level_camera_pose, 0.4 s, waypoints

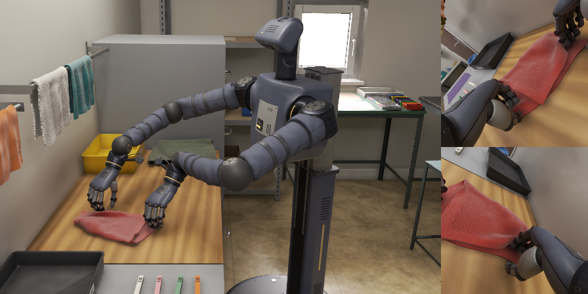R -394 709 1372, -1 100 -2, -52 -2 -85, 33, tips 15 23 124, 21 71 126, 4 70 125, -13 71 121, -28 73 110. L -207 715 1276, -3 100 -4, 64 5 77, 18, tips 15 -31 123, 21 -65 125, 4 -65 125, -13 -60 122, -27 -62 109. Base. Camera 731, 0 33 94, 100 -1 0
R401677593499600498448498415033t500500500i500500500m500500500r500500500l500500500 L448679569497600496564505577018t500500500i500500500m500500500r500500500l500500500 B500500500

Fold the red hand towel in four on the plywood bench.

R400677590502600505454505411033i500500499l500501500 L448679569497600496564505576020t500502500l500501500
